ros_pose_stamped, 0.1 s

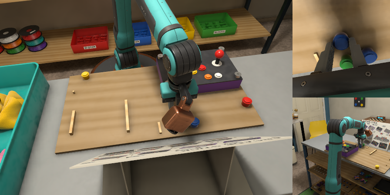R 725 -49 51, 0 0 -100, 33 94 0, 30. Camera 1074 -308 610, -61 25 -75, 45 89 -6
pose: {position: {x: 0.7255, y: -0.0490, z: 0.0510}, orientation: {x: -0.168, y: -0.986, z: -0.001, w: 0.000}}
gripper: {position: 0.0301}

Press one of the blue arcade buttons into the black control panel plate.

pose: {position: {x: 0.7249, y: -0.0489, z: 0.0487}, orientation: {x: -0.168, y: -0.986, z: -0.001, w: 0.000}}
